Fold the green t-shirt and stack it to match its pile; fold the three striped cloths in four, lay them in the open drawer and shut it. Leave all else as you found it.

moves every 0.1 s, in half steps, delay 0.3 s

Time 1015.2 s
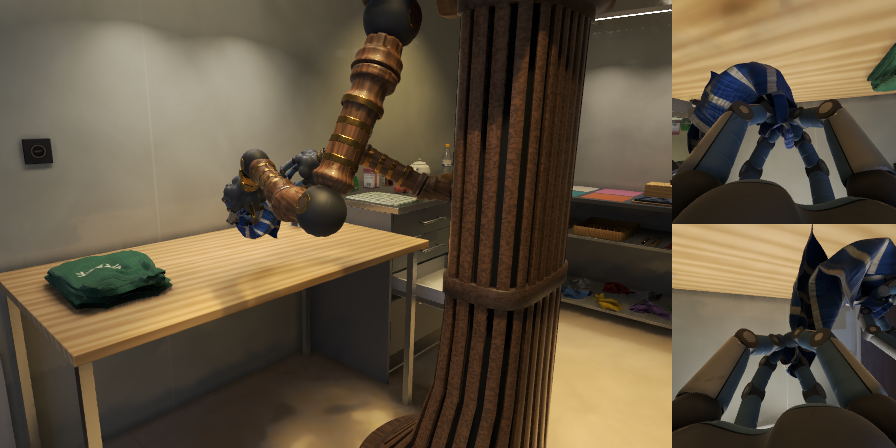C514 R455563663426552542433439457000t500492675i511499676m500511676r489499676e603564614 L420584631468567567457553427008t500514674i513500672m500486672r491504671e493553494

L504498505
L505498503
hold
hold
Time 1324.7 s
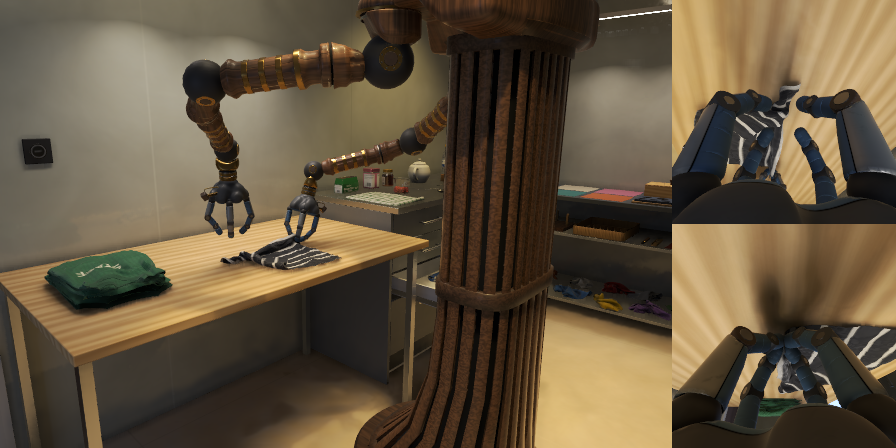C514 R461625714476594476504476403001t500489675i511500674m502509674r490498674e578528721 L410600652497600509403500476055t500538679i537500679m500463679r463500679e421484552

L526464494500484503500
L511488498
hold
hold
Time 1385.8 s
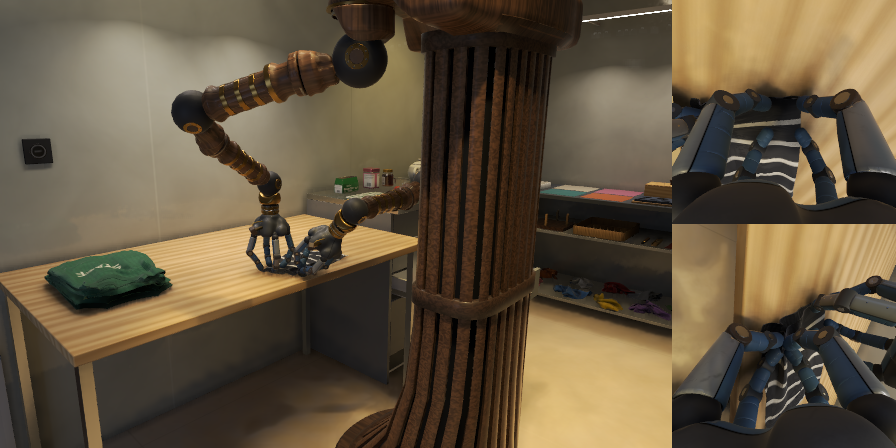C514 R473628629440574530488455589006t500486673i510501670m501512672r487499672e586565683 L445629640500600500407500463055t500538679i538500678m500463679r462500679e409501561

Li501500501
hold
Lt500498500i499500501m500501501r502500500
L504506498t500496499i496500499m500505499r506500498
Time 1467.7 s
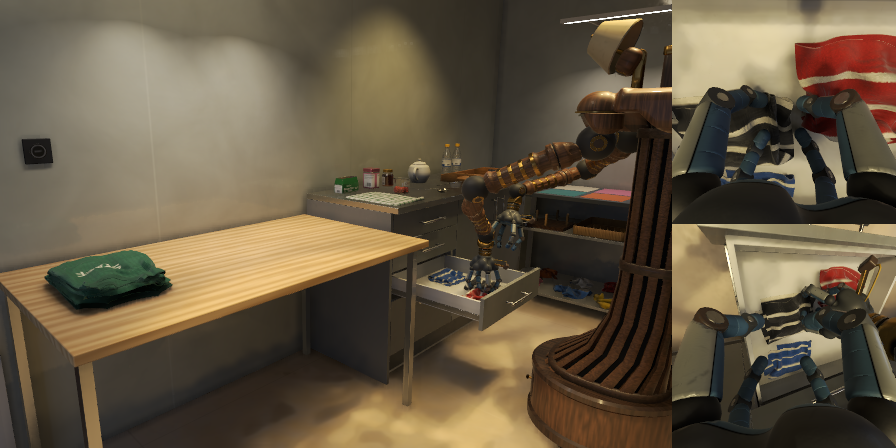C514 R712662823474593474404473502082t500449679i551500679m500551679r449500679e828571865 L678710791501600500502500400062t500538679i544500679m500457679r462500679e640575717

Li500503502m498501502
Li499502502m499502501
Li498502501m499502500
Li497502501m500503500
Lm500503500
Li497501500m500503500
L498506496i497501500
Li497500499m500502499
Lm501502499
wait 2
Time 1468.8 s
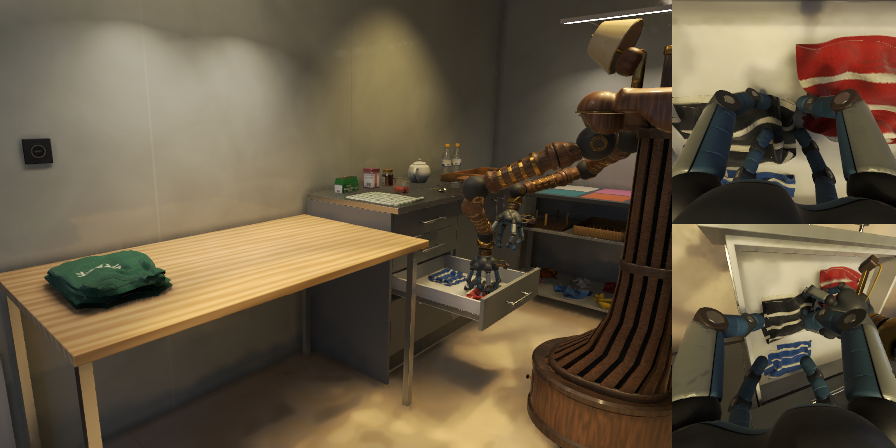C514 R712662823474593474404473502082t500449679i551500679m500551679r449500679e828571865 L679710791501600500502500400057t500538679i539501680m499461680r462500679e640575717

L500482497
L500462497
L501450498i500499500e486468500
L501450498t500503500i503499500m500496500r498500500e484466498
R501498498 L493452493i504499499r497500500e483468493
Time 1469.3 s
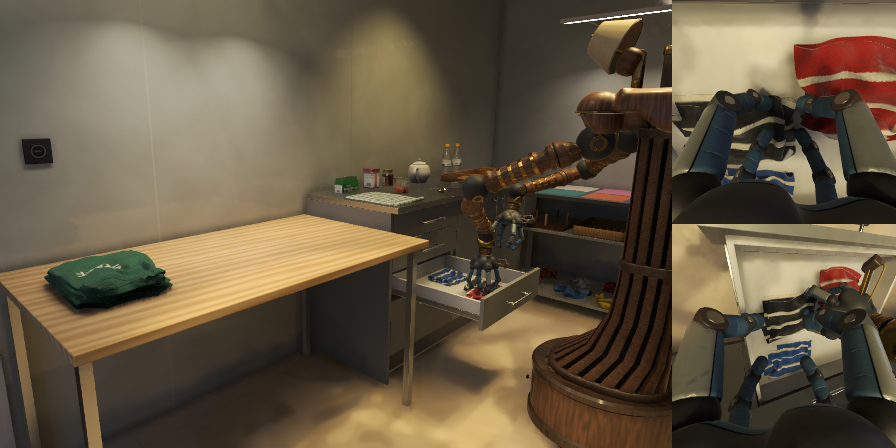C514 R711662823474593474404473502082t500449679i551500679m500551679r449500679e828571865 L678707790500600500502500400055t500538679i537501679m500463679r462500679e640574717

L489454485500500500500t500502500i503500500r498500500e480468483
L488454482t500504500i505500500m500495500r495500500
L488456482t500503500i503500500m500497500r497500500
L487456481t500506500i506500500m500494500r494500500
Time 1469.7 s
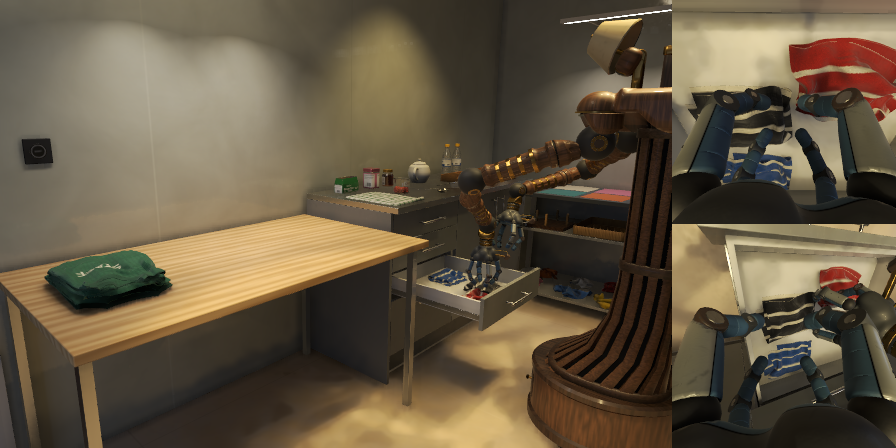C514 R712662823474593474404473502082t500449679i551500679m500551679r449500679e829571865 L677696789500600500502500400061t500541679i540500679m500460679r460500679e636567715

L487454481t500502500i503500500m500497500r498500500
L488456482t500505500i506500500m500494500r494500500e484466484
L487456484t500502500i503500500m500497500r497500500e486466485
L485458480t500507500i508500500m500493500r492500500e487468481
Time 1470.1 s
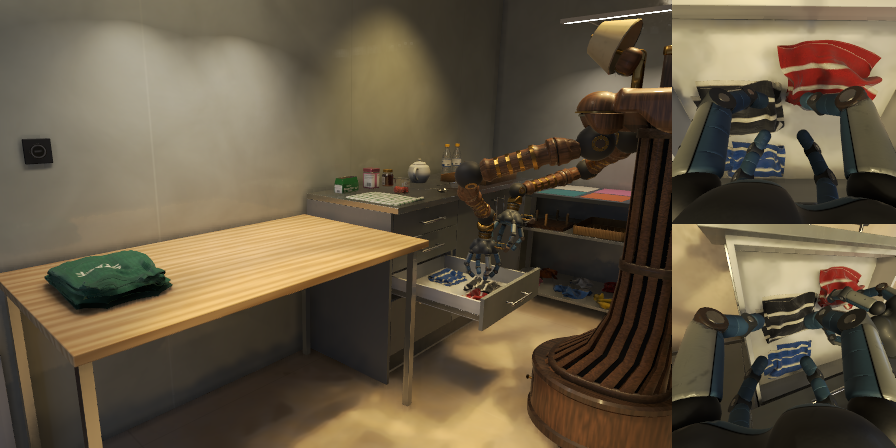C514 R712662823474593474404473502082t500449679i551500679m500551679r449500679e829571865 L674686785500600500502500400070t500545679i544500679m500455679r455500679e631560710

L483460478t500502500i502500500m500498500r498500500
L482460477t500507500i507500500m500493500r493500500
L482460477t500502500i502500500m500498500r498500500
L485460477t500507500i507500500m500492500r493500500
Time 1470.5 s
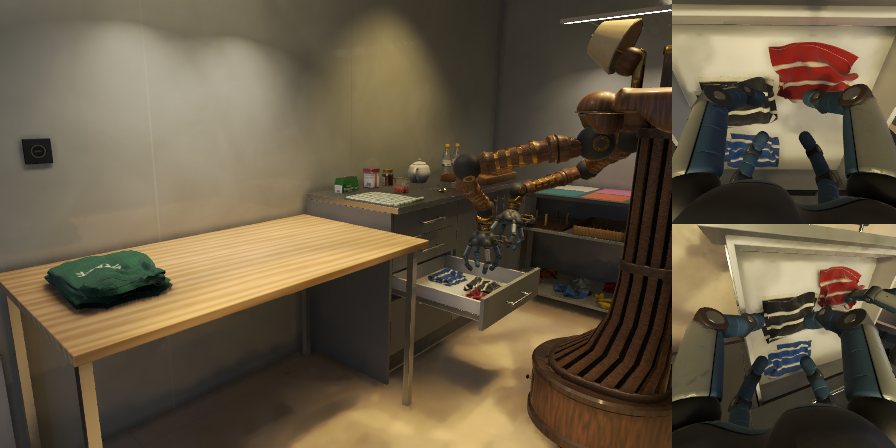C514 R712662823474593474404473502082t500449679i551500679m500551679r449500679e829571865 L671677781500600500502500400081t500550679i550500679m500450679r450500679e628552705

L483462476t500502500i502500500m500498500r498500500e489466475
L483462476t500507500i507500500m500493500r493500500
L485464480t500508500i509500500m500492500r491500500
L492478487i508500500
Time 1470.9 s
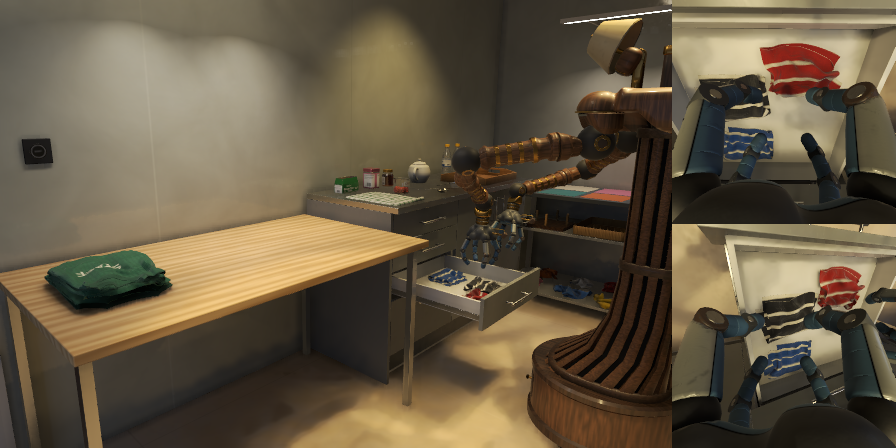C514 R711662823474593474404473502082t500449679i551500679m500551679r449500679e829571865 L667668776500600500502500400092t500556679i555500679m500444679r445500679e625545698

L499492494
hold
L500500500
hold
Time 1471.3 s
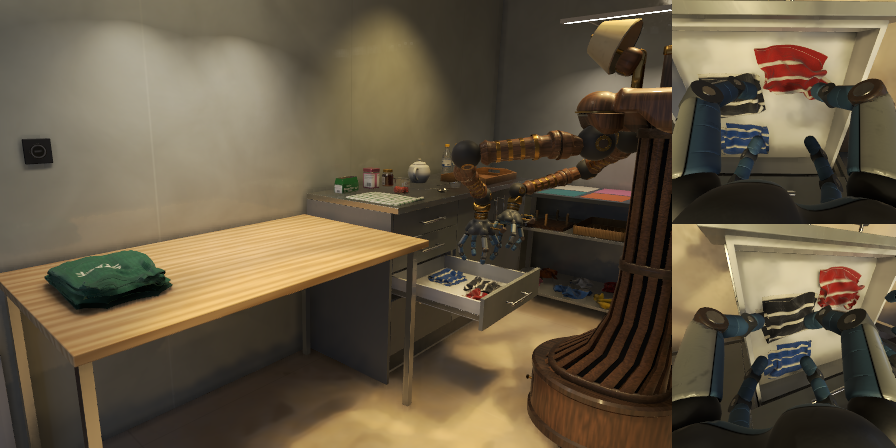C514 R711662823474593474404473502082t500449679i551500679m500551679r449500679e829571865 L665662773500600500502500400106t500563679i563500679m500438679r437500679e623539693

hold
R489506480502500497500t500502499i497500499m500497499r503500499 L486498482504500498500t500495500i495500500m500504500r505500500
R478512462506500495500t500506499i492500498m500491498r509500498e444504502 L471498465507500493500t500493499i490500499m500510499r510500499
R472514453509500491500t500501500i499500500m500498500r502500500 L464500457509500491500t500498500i498500500m500502500r502500500
R474514454509500491500t500507499i491500498m500490498r510500498 L466500459509500491500t500496500i496500500m500505500r504500500e495494430
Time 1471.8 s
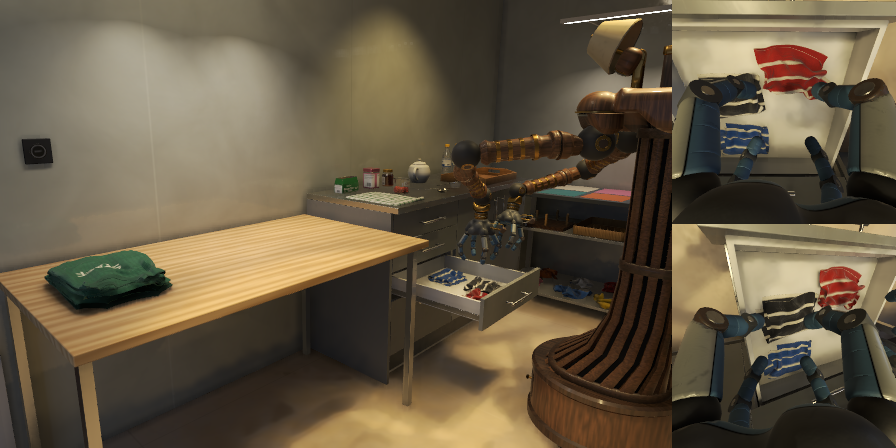C514 R711662823474593474404474502082t500449679i551500679m500551679r449500679e829571865 L665662773500600500502500400109t500564679i564500679m500436679r435500679e623539693

R475516455507500493500t500500501i501500501m500500501r500500501 L467500460509500491500t500491500i495500500m500504500r504500500e497490434
R477516457509500494500t500504499i495500499m500494499r506500499 L467498460507500493500t500488500i492500500m500508500r508500500
R474514457510500493500t500510497i487500496m500487496r514500496 L467498460507500493500t500488500i488500500m500511500r512500500
R474514457509500491500t500499500i502500501m500501501r499500501 L469500461509500491500t500495500i489500500m500511500r512500500
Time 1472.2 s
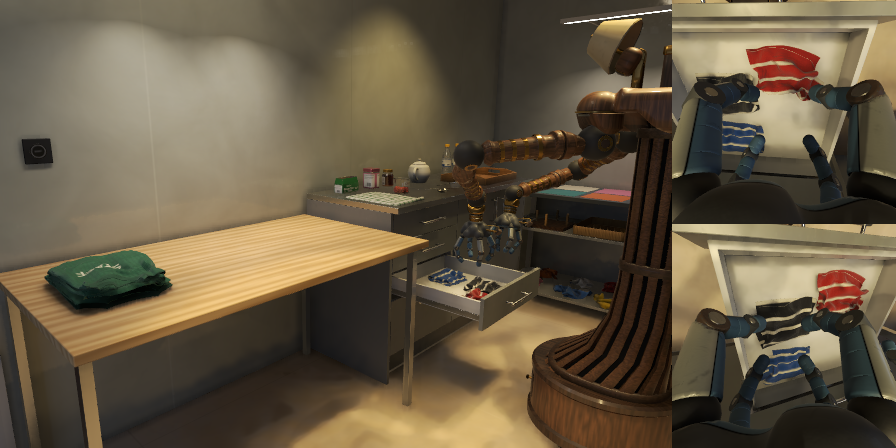C514 R706665814479595478402479501073t500453678i546500678m500546678r454500678e816573865 L658662765506600506502506400099t500560679i559500679m500441679r441500679e621538678

R475520455507500493500t500502500i498500500m500497500r503500500 L476502468507500493500t500495500i495500500m500505500r505500500
R478526455506500495500t500497502i505500503m500506503r493500503e436514479 L483504476506500495500t500496500i495500500m500505500r505500500
R480528456506500495500t500501500i498500500m500498500r502500500e436514477 L485506480505500496500t500495499i493500498m500506498r506500498
R478528455506500495500t500499501i501500501m500502501r498500501e435516474 L486506478505500496500t500489496i482500494m500517494r517500494
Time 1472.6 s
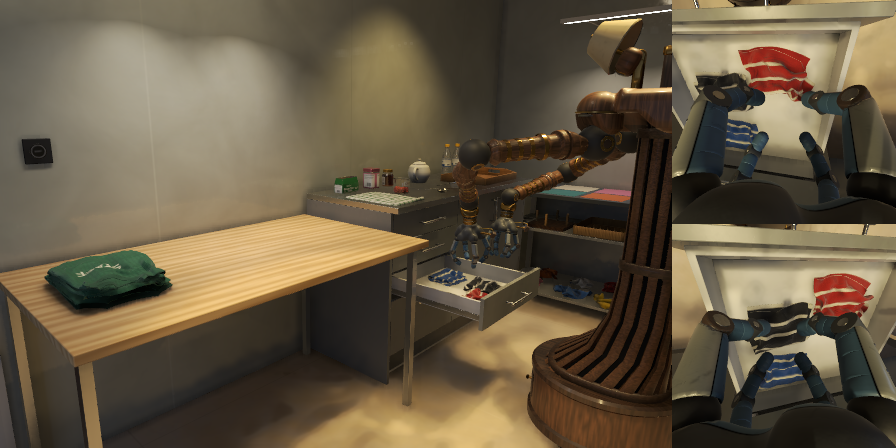C514 R700669805485598485401485500056t500461677i537500676m500536676r464500676e801575862 L650662756512599512502512401074t500546679i548500679m500452679r452500679e622537662

R476528454506500495500t500501500i498500500m500497500r503500500 L485506477505500493500t500499500i498500500m500503500r503500500
R478528455506500495500t500505498i492500497m500492497r509500497 L485506477506500495500t500496499i495500499m500505499r505500499
R478528455506500495500t500500501i500500501m500499500r501500500 L486506478505500496500t500504502i506500503m500494503r494500503
R478526455506500495500t500504499i494500498m500494498r507500498 L488506479503500495500t500499500i498500500m500502500r502500500e507506473
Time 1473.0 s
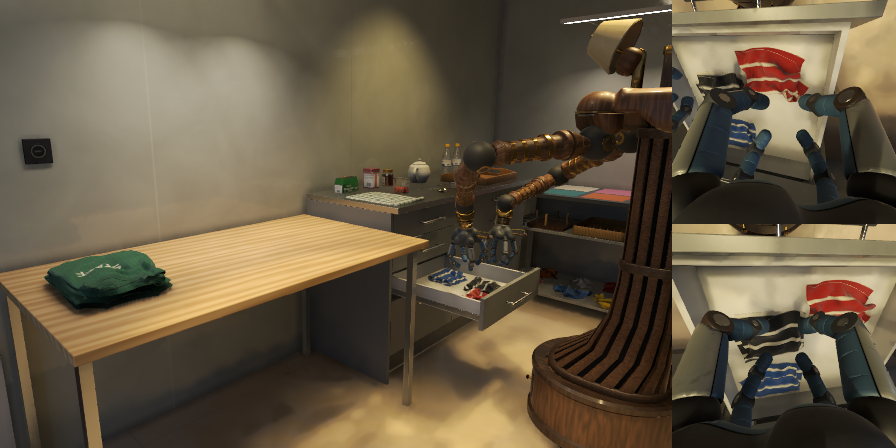C514 R695676795490599490401490500061t500458678i541500678m500539678r461500678e787579857 L647663751516597517503516401060t500540677i539500677m500460677r460500677e624538653

R478528455506500495500t500498502i503500502m500504502r495500502 L487506481506500495500t500494498i489500497m500510497r510500497e509510474
R477528457508500496500t500501500i498500500m500499500r501500500 L486506478506500495500t500501501i502500501m500498501r498500501e510512473
R478528455508500496500t500507498i491500497m500491497r509500497 L487506476505500496500t500497500i495500499m500504499r504500499e510510473
R480528456505500496500t500501500i501500501m500501501r500500501 L488506479505500496500t500503502i507500503m500495503r495500503
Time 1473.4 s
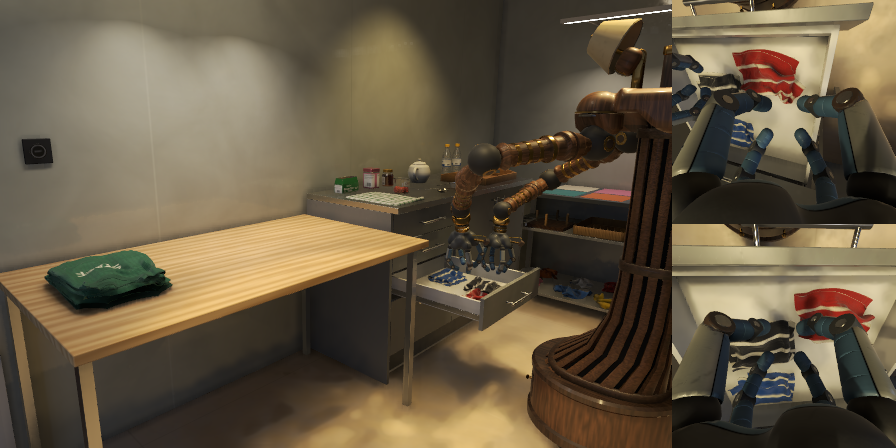C514 R690682785495600494400495499056t500460678i538500678m500536677r465500677e774583849 L643665747520596520503520402057t500539678i537500678m500462677r462500677e626539646

R486534468504500498500t500505498i494500498m500494498r506500498 L494506488502500497500t500498500i497500500m500503500r503500500
R492542480t500497502i505500503m500507503r493500503 L501506496t500502501i505500502m500497502r497500502
R494546484e487518474 L506504499i503500501
R495546487e487516474 L507504497
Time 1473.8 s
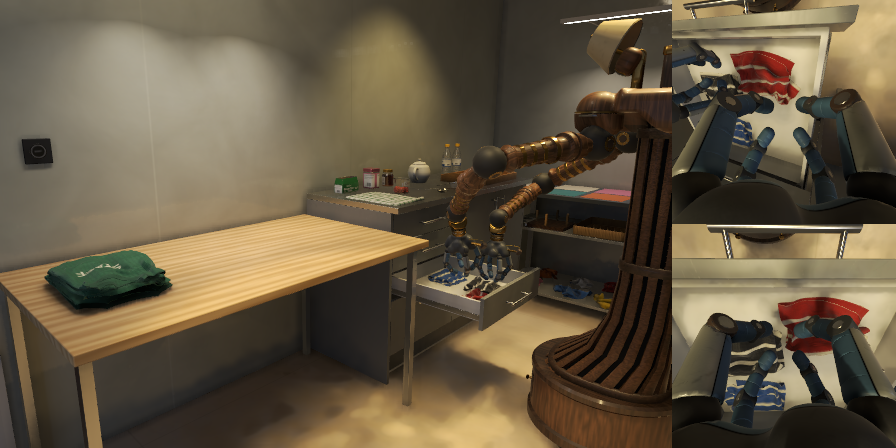C514 R685689775499600500400499499046t500465677i532500676m500531676r470500676e762587839 L640667742523594525504524403051t500536678i533500677m500466677r466500677e628541639

R494546484e488520472 L505506496
R496544485 L505506496m500499500r499500500
R499526492 L504502498
hold
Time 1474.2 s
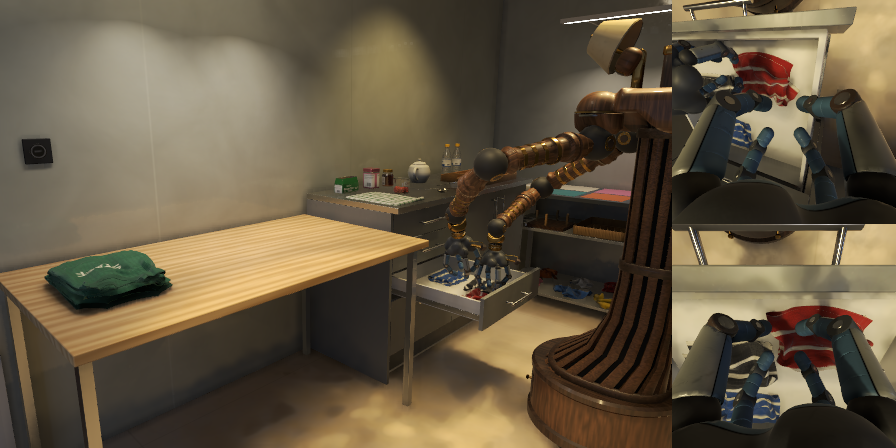C514 R683699771500600501400500499055t500462679i536500679m500537679r464500679e758591832 L640669741524594525504524403055t500538679i537500679m500463679r463500679e628543638

hold
hold
hold
hold
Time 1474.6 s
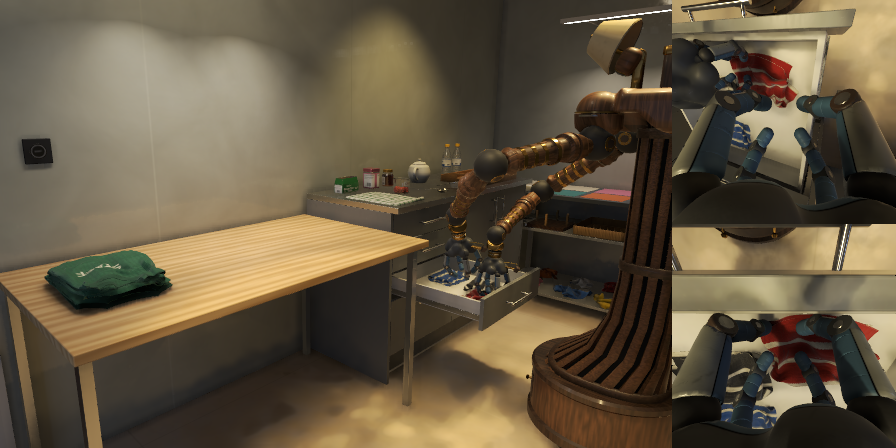C514 R682706769500600501400500499056t500462679i537500679m500538679r463500679e757594829 L640670740524594525504524403055t500538679i537500679m500463679r463500679e629543638

R500504500
R497510500
R497514500
R497512500
R500506500
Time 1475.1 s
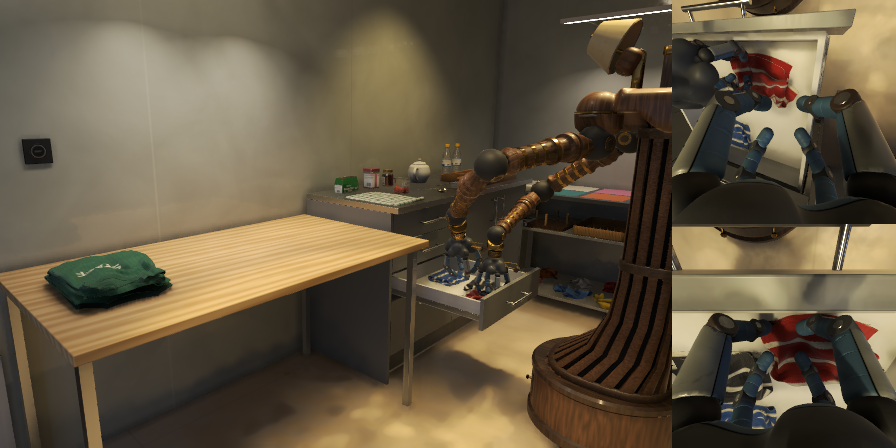C514 R682706769500600501400500499056t500462679i537500679m500538679r463500679e757594829 L640670741524594525504524403056t500538679i537500679m500462679r463500679e629543638

hold
hold
hold
R500504500
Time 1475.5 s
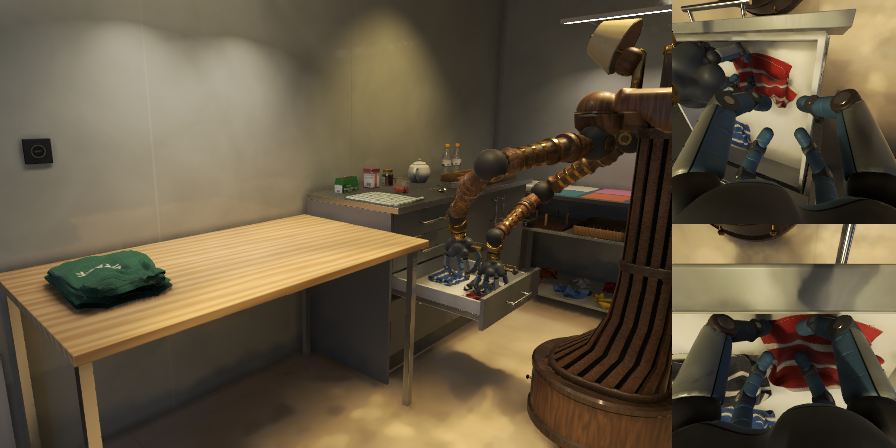C514 R681709769500600500400500499056t500462679i537500679m500538679r463500679e757596827 L640670741524594525504524403056t500538679i537500679m500462679r463500679e629543638

R500508500
R503504500
hold
Ri501501500
hold
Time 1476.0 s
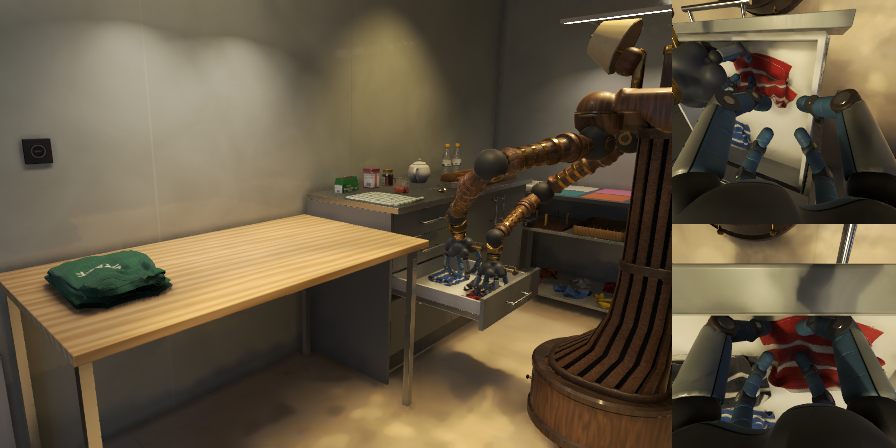C514 R681710769500600500400500499055t500462679i537500679m500537679r463500679e757596827 L640670741524594525504524403056t500538679i537500679m500462679r463500679e629543638

Ri502500500
R503502500
R503504500
Rm500502501
R503504500r499500500
Ri502500501
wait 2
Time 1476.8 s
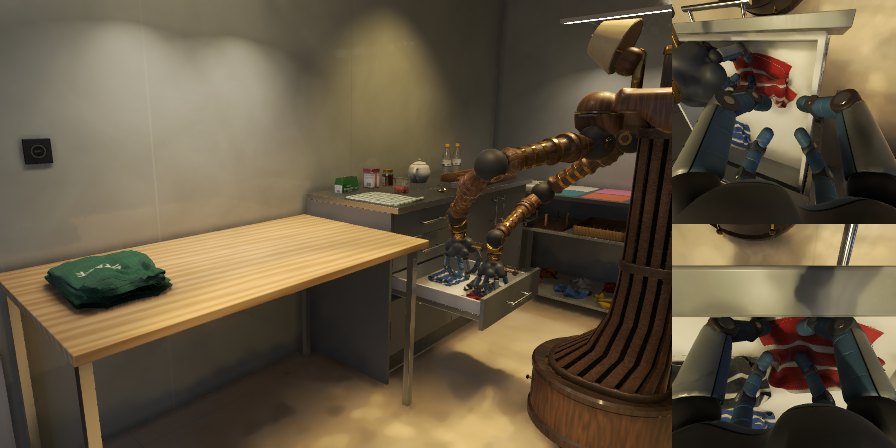C514 R681710769499600500400499499056t500462679i537500678m500537678r463500679e757596827 L640670741524594525504524403056t500538679i537500679m500462679r463500679e629543638

R500504500t500501500i501500501m500501501r501500500
R499504502t500509497i489500496m500488496r513500495
R499504502t500521491i473500487m500473487r529500486
R497504500t500530484i459501476m500460476r541500475
R497500500t500526485i465500477m500465477r535500477
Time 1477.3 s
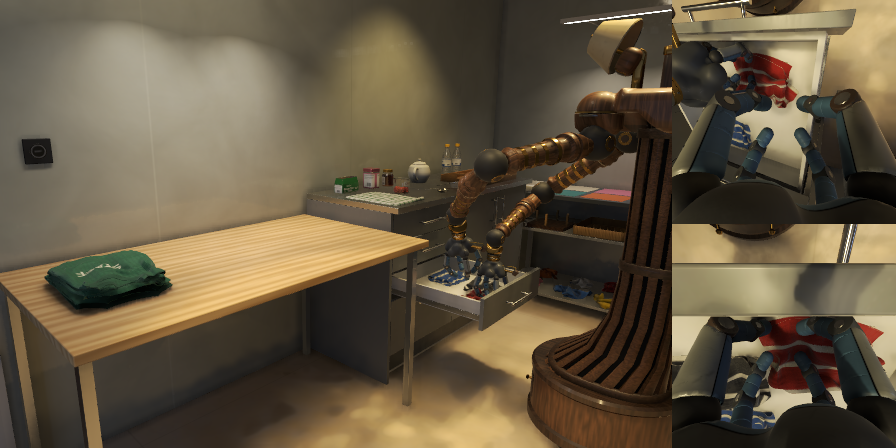C514 R680710769499600500400499499054t500462679i537499678m500536678r463500679e757596827 L640670741524594525504524403056t500538679i537500679m500462679r463500679e629543638

R499498502t500516491i476501485m500478486r523501486
R499498502m500480488
R497500500t500514492m500479487
R496500502t500515491i475501484m500477486r524501485
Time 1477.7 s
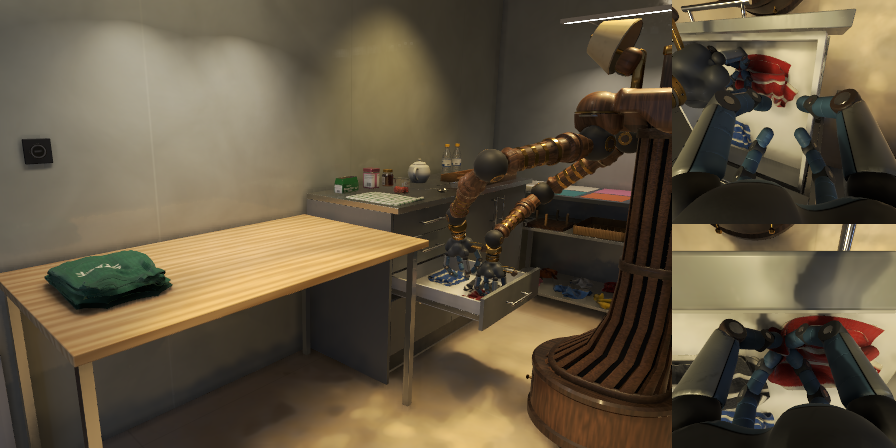C514 R680710770500600500400500499010t500483670i515499669m500513667r486499668e756596826 L640670741524594525504524403056t500538679i537500679m500462679r463500679e629543638

R497500500t500516491i475502483m500477485r524501484
R497500500t500517490i474502482m500476484r525502483
R497502500t500518489i473502481m500475483r526502482
R499502502
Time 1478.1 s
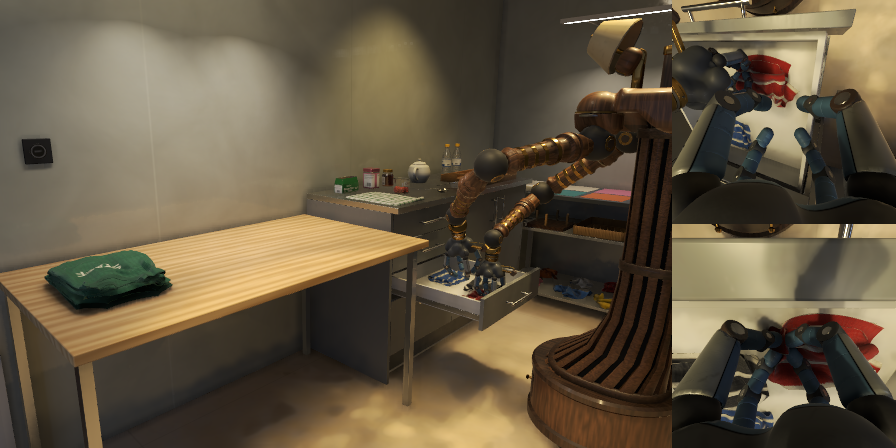C514 R679710770500600500400500499010t500483672i515498671m500513670r487498670e756596825 L640670741524594525504524403056t500538679i537500679m500462679r463500679e629543638

Rt500518488i472502480m500474482r527502481
Rt500519488
Rm500474481
hold
Ri471502479m500473481r528502480
Rt500519487
hold
Rt500520487m500473480r528502479
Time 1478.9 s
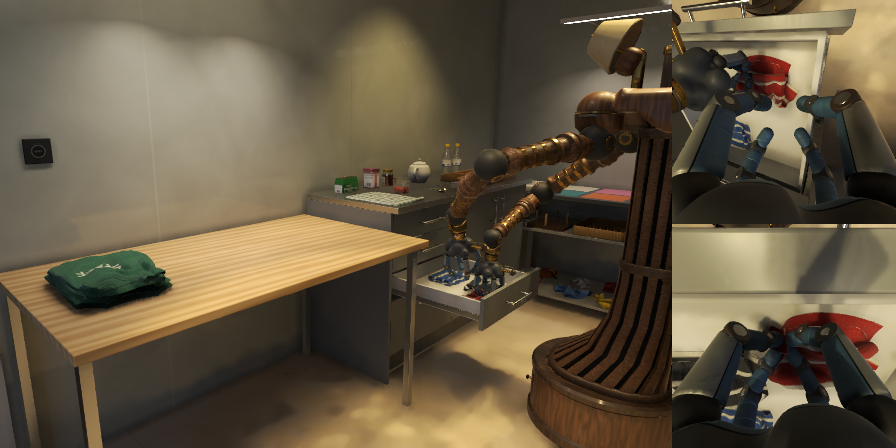C514 R678710770500600500400500499009t500484673i515498672m500513671r487499672e755596825 L640670741524594525504524403056t500538679i537500679m500462679r463500679e629543638

hold
hold
Ri470502478m500472480r529501479
hold
hold
Rm500472479
hold
Rt500521486
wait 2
R503502500490500510500r530502478e523504516 L511508505497500505500
R504500501480500518500 L522516511491500509500i501500500m500499500r499500500
R507498500478500521500m500471479 L526518516489500512500
R507496497477498523500 L524520515489500512500
R504496498477500523500 L525520510489500512500
R506496499479500522500i469501477 L523520509489500512500
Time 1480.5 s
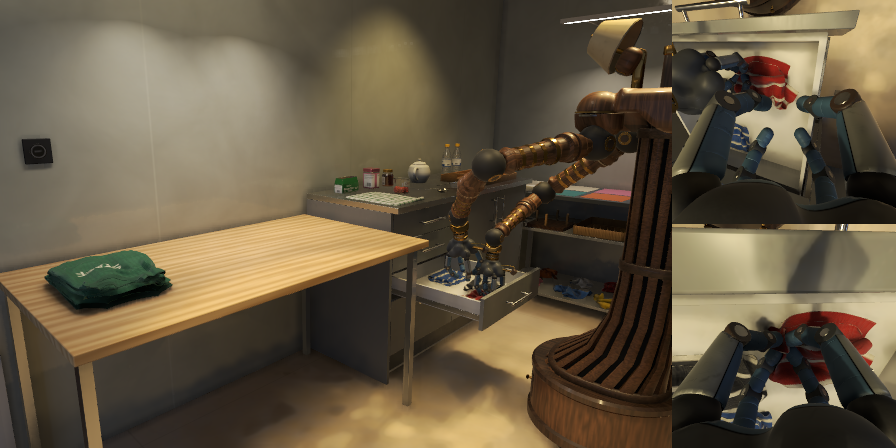C514 R678710770494600494400493499009t500484674i515499673m500513672r487499672e761597829 L642672742521595522504522402056t500538679i538500679m500462679r462500679e627543642

R505496496483500517500e550512516 L522524511491500509500
R504498498486500512500 L522528511493500507500
R504498498489500512500 L520528509493500507500e496520544
R504498498489500512500 L522528511493500507500
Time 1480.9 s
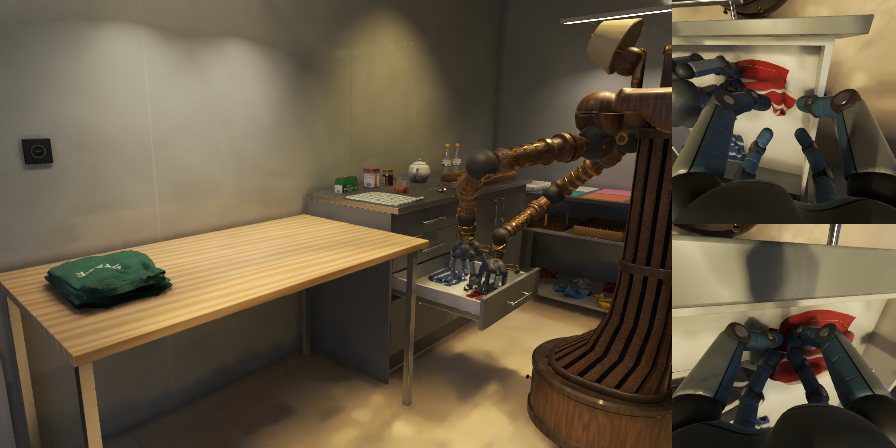C514 R678709769478595478403477501009t500485674i515499673m501513672r487499672e776601835 L647677744513598514502514401056t500538679i538500679m500462679r462500679e625545652

R504498498489500512500 L522528511494500505500
R504500498490500510500 L520530509494500505500
R502500497489500509500 L520530509494500508500
R502498497489500509500 L522530511494500508500
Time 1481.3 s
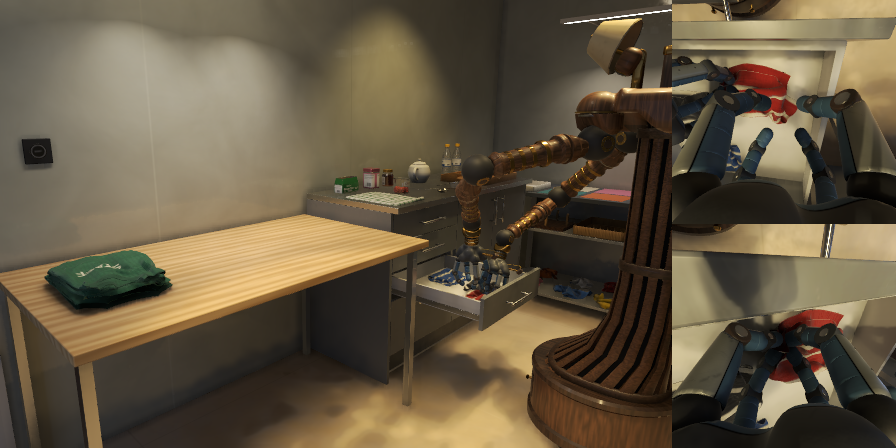C514 R679708768469590469405469504009t500484674i515498673m501513672r487498672e784604837 L651683746508599508502508400057t500538679i538500679m500462679r462500679e624550661

R504498498490500510500 L523528509493500507500
R504500498490500510500 L520526509494500505500
R503500500493500507500 L513516506497500505500
hold
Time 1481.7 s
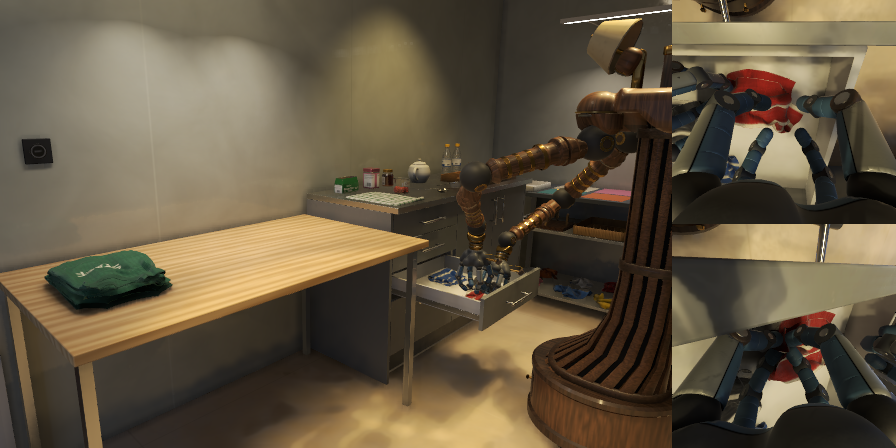C514 R679708767463585462408462506009t500484674i514498673m501513672r487498672e789605837 L655691748503600503501503400057t500538679i538500679m500462679r462500679e625557668

hold
hold
R502498501499500502500 L504508501
R503498502497500505500 L509518501
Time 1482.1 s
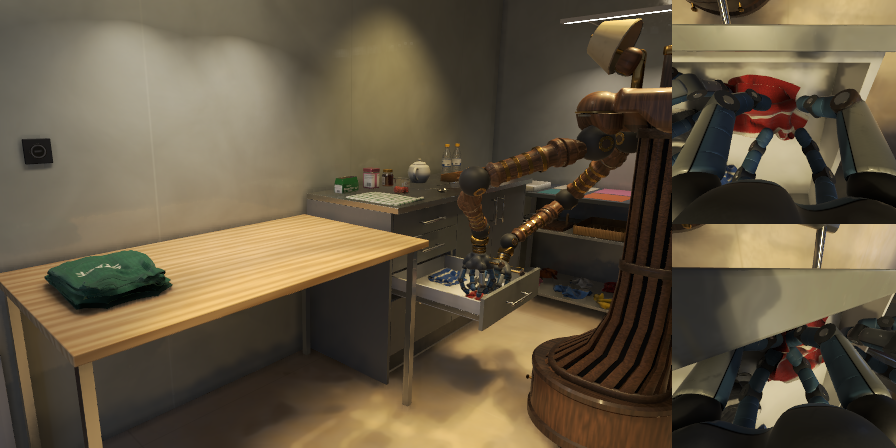C514 R679708767459581458409458508009t500484674i514498673m501513672r487498672e793606838 L658695750500600500501500400057t500538679i538500679m500462679r462500679e626561673

R506498502497500505500 L512520501e505516511
R506500502497500505500m499471478 L510520500i499500500m500501500r501500500
R504500501495500504500 L510520500
R504500501495500504500 L511520498e513532492
